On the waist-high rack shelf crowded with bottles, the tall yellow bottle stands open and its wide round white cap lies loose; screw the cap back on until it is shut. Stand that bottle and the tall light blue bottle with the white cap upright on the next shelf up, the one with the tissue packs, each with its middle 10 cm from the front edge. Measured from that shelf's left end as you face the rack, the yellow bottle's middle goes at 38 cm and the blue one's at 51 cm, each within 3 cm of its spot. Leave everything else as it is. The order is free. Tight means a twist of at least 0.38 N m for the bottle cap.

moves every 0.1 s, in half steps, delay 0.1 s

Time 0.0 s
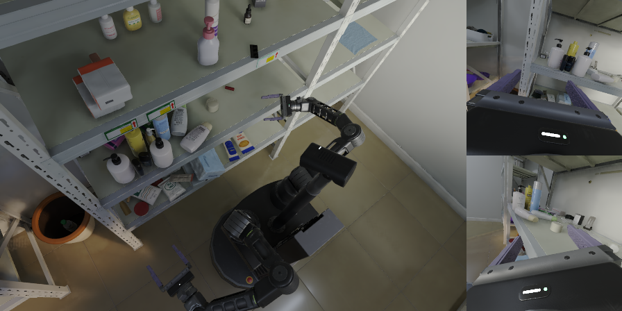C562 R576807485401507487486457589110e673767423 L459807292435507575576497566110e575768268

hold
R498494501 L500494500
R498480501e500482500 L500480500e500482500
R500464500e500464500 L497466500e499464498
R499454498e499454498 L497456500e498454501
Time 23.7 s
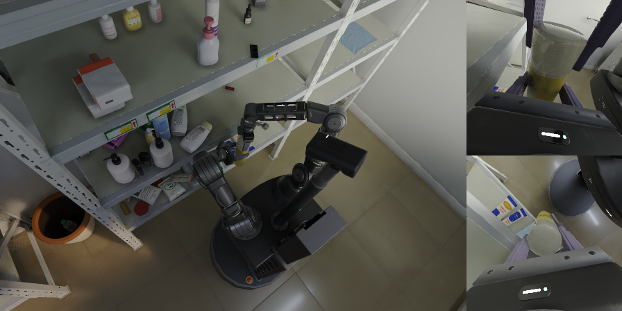C562 R549811431501600500501500400068e628721413 L552830433580539546551499414067e503732356

R500500497500608503500
R499500498500608503500
R499500498500608503500
R499500498500608503500
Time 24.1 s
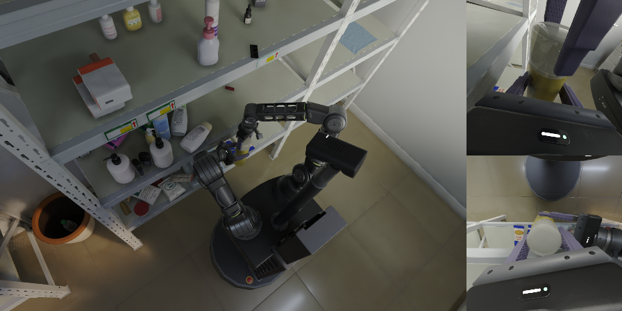C562 R549812430501600500420501439068e628721411 L552830433579540546551500414067e504731356

R499500498500606503500
R499500498500608503500
R499500498500608503500
R499500498501608504500
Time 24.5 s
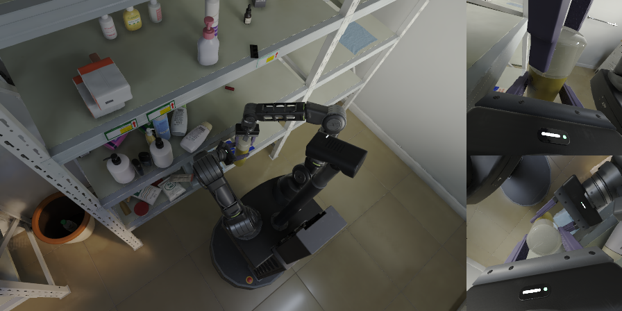C562 R549812430502600500401502517068e627720411 L552830433579539546551500414067e503731356

R499500498501608504500e506502501
R499500498500606503500
R500500500500604503500
R500500500503598503500
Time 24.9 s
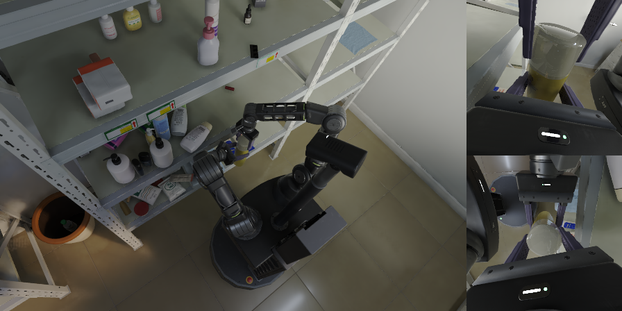C562 R549812430501600499436502577068e627721411 L552830432580539546550500413067e503732356

R500500500503578500500
R502498499503552500500
R501498502502530499500
R501498502500516500500
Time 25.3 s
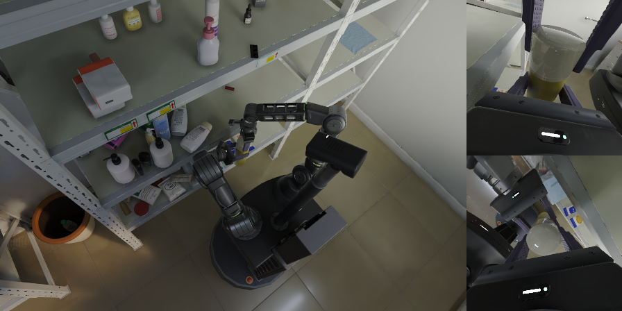C562 R549812430500600500486500599067e627720410 L553829432581539545549499413064e503732356

hold
hold
L499500498501492502524
hold
hold
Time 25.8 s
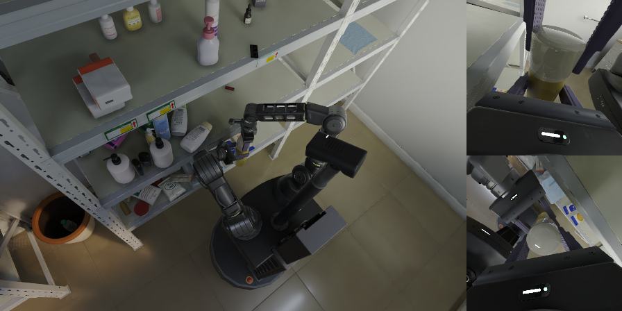C562 R549812430500600499490501599066e627720410 L553830432581539544548499412065e503732357

hold
hold
hold
hold
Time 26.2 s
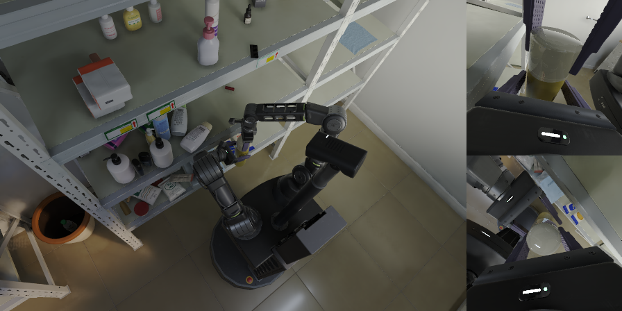C562 R549813430500600500493500600066e627720410 L553830433580539546550500414089e504732356

L502502499502498496500
L503506500506496492500
L505512503510494487500
L507516505512490480500
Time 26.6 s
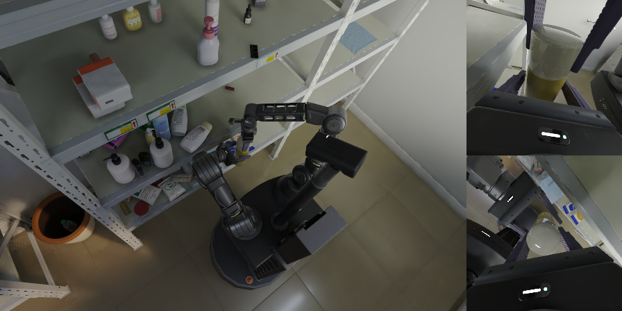C562 R549813430500600500493500600066e627720410 L553831433580534549552500415089e501735358

L507518505517488476500
L505520503518486475500
L504520505517486476500
L504516505516488479500e459572526
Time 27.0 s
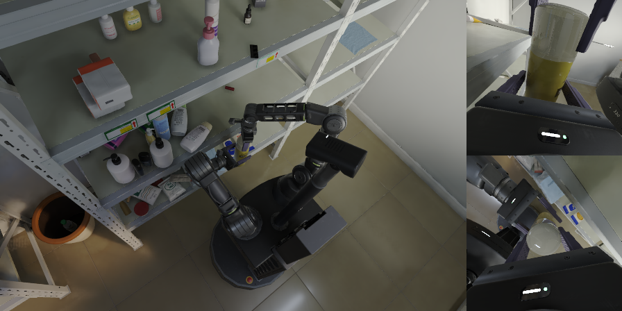C562 R549813430500600500493500600066e627720410 L554835434579513559560500420089e492749367

L504512502511492486500e463560512
L502506499508494491500e473540502
L502502499
L502500499502500499500
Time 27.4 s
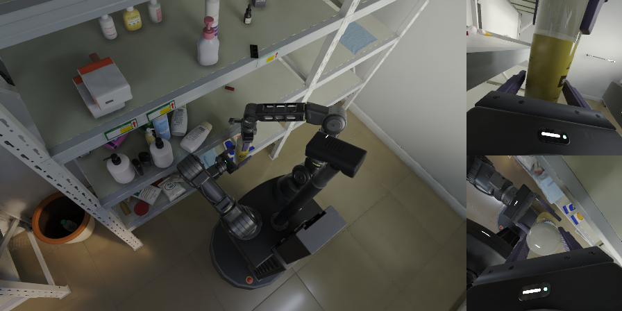C562 R549813430500600500493500600066e627720410 L554838435576500565565500424089e486758368

hold
L502500499500500500464
hold
hold
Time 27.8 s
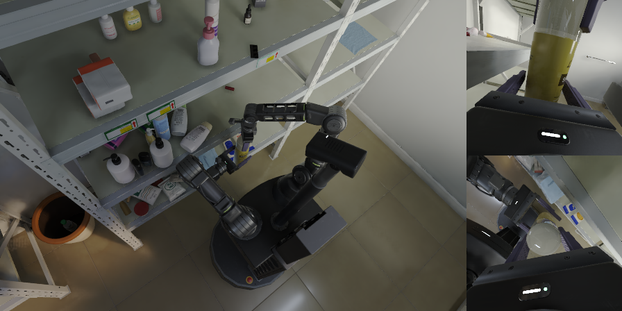C562 R549813430500600500493500600066e627720410 L555838435576500565565500424089e486758368

hold
hold
hold
hold
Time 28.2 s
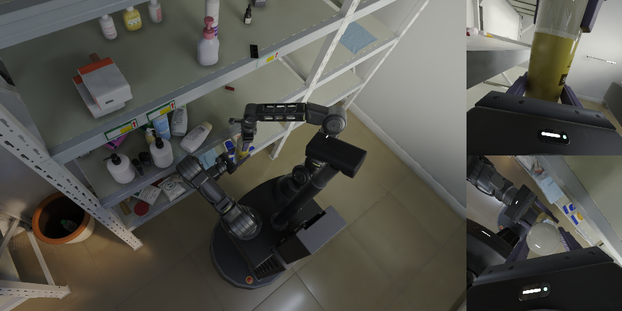C562 R549813430500600500493500600066e627720410 L555838435576500565565500424066e486758368

hold
hold
hold
R502494499500500500521
hold
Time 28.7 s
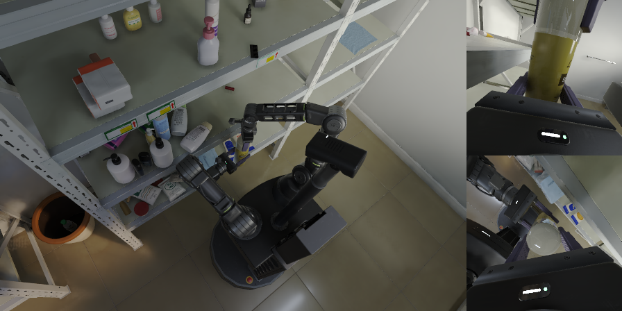C562 R549813430500600499493501600066e627721410 L555838435576500565565500424065e486758368

hold
hold
hold
hold
hold
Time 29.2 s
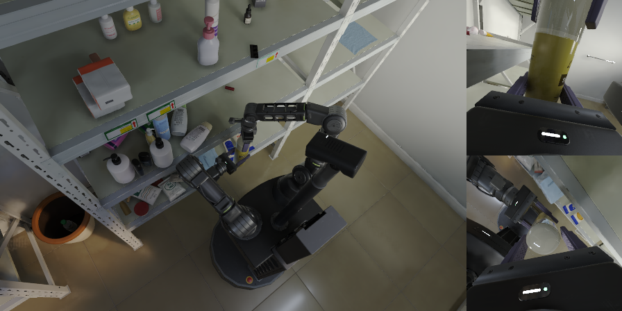C562 R549812431500600499493501600087e627720410 L555838435576500565565500424065e486759368

hold
R503494497
R502484496
R502468499
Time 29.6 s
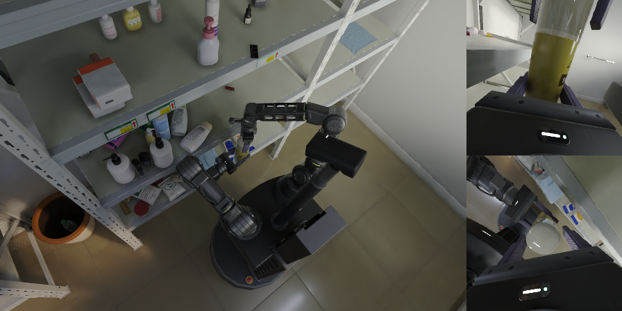C562 R549811430500600499493501600087e628720410 L555838435576500565565500424065e486759368

R504454502501500502500
R513444510499502506500
R526442520496506511500
R542448533493510516500 L500488497e494494489
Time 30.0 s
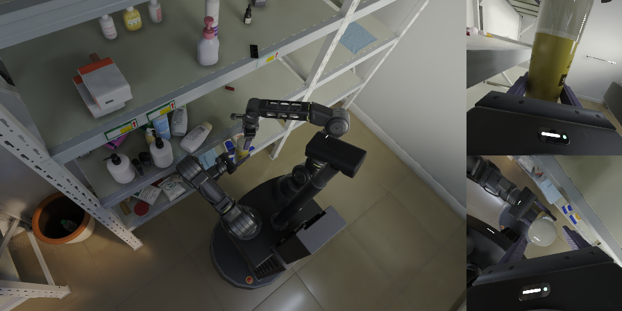C562 R550802432498600500493500600087e631719406 L555838435576500565565500424065e486759368

R558456546491514523500 L496474498500502500500e488486473
R567460554490516529500 L488456502e494468464
R571462558491516530500 L481432502500502500500
R568464561491516530500 L476410502501504502500
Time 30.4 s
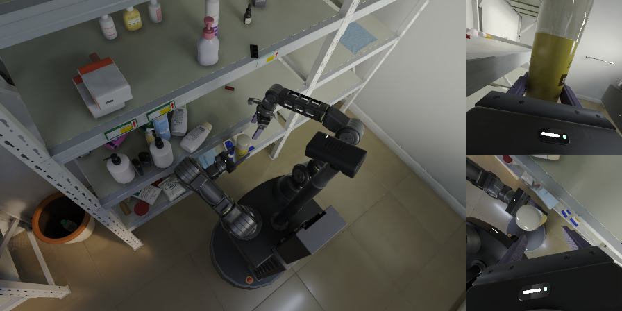C562 R561792441480598494503507600087e641718393 L553833435577500564564499423065e485755364

R565466558493516529500 L472400500
R555472548496514524500 L468396495
R541478534498510517500 L465396492502498499500
R525486518498506510500 L463396489502496499500
